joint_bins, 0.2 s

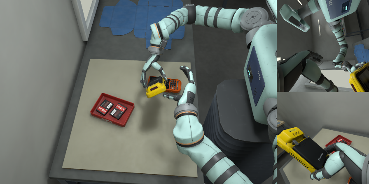R joints 65 48 -42 108 109 -77 95, 458 -6 203, -47 66 -59, 88 28 -38, 68, tips 13 1 104, 17 81 106, 3 82 105. L joints 76 96 -60 128 11 39 23, 402 113 363, 54 -76 -37, 54 65 -53, 81, tips 12 10 103, 18 -89 104, 3 -90 105. Torso joints 242. Base. Camera 465 593 981, 7 -58 -81, -100 -7 -3

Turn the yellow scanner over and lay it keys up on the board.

121 128 139 126 145 138 125 166 128 128 128 128 128 128 128 128 128 129 132 137 127 139 142 100 255 128 128 128 128 128 128 128 128 128 128 128 128 128
